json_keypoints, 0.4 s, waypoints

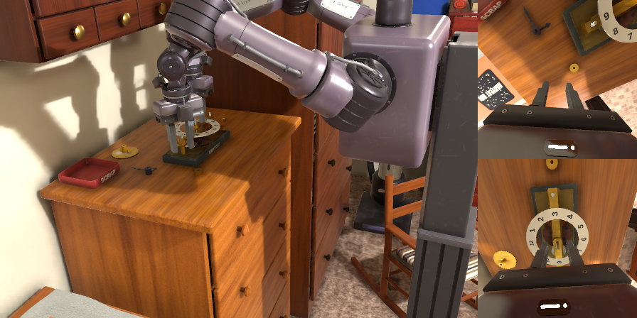R 590 -37 103, 0 0 -100, -100 -8 0, 36. L 510 149 106, 0 0 -100, -50 -86 0, 34. Base. Camera -125 1020 574, 43 -79 -43, -89 -46 -4
{"right": {"points": [589.8, -36.3, 223.1, 617.9, -34.5, 103.1, 561.9, -39.1, 103.1]}, "left": {"points": [509.4, 149.6, 225.7, 496.0, 125.9, 105.8, 523.1, 172.7, 105.7]}, "base": [0.0, 0.0, 0.000]}

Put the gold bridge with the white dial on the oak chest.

{"right": {"points": [590.0, -37.6, 184.1, 618.0, -35.8, 64.1, 562.0, -40.4, 64.1]}, "left": {"points": [510.3, 148.4, 225.9, 496.8, 124.8, 105.9, 524.0, 171.6, 105.9]}, "base": [0.0, 0.1, 0.000]}
